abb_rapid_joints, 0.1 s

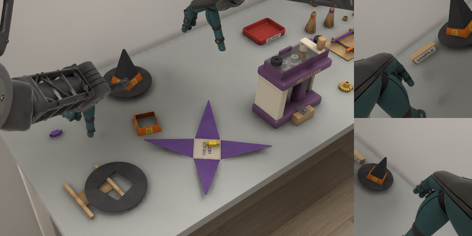R joints -49 16 -18 129 -8 -41 7, 221 -137 170, 1 0 -100, 94 34 1, 96, tips 15 -12 123, 21 106 124, 4 106 125, -13 107 122. L joints -41 29 -32 107 -46 -43 82, 177 198 50, -1 -1 -100, -99 -17 1, 33, tips 15 -14 124, 15 -80 126, 6 -44 74, -10 -40 66. Torso joints 701. Base. Camera -629 335 826, 65 -31 -69, -43 -90 0
T_ROB_R: MoveAbsJ [-49.4,16.2,-18.0,129.3,-7.6,-40.8,6.6], vmax, fine, tool0;
T_ROB_R: g_MoveTo 96.0;
T_ROB_R: Set_thumb [14.9,-12.0,123.1];
T_ROB_R: Set_index [21.1,105.7,124.2];
T_ROB_R: Set_middle [3.9,106.3,125.3];
T_ROB_R: Set_ring [-12.5,106.7,121.6];
T_ROB_L: MoveAbsJ [-41.0,29.1,-31.9,106.9,-46.3,-42.9,82.1], vmax, fine, tool0;
T_ROB_L: g_MoveTo 32.6;
T_ROB_L: Set_thumb [14.8,-14.0,124.3];
T_ROB_L: Set_index [15.2,-79.5,125.6];
T_ROB_L: Set_middle [6.5,-43.8,73.7];
T_ROB_L: Set_ring [-9.7,-39.8,65.6];
Set_torso [700.6];
Set_base [0.0,0.0,0.0];

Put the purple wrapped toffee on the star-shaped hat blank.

T_ROB_R: MoveAbsJ [-49.4,16.2,-18.0,129.2,-7.7,-40.7,6.6], vmax, fine, tool0;
T_ROB_R: Set_ring [-12.6,106.7,121.6];
T_ROB_L: MoveAbsJ [-40.2,31.5,-27.4,106.7,-40.5,-42.6,82.9], vmax, fine, tool0;
T_ROB_L: g_MoveTo 32.7;
T_ROB_L: Set_thumb [14.9,-14.1,124.3];
T_ROB_L: Set_index [15.2,-79.7,125.6];
T_ROB_L: Set_middle [6.5,-44.0,73.5];
T_ROB_L: Set_ring [-9.7,-39.9,64.9];
Set_torso [701.5];
Set_base [0.0,-0.1,0.0];
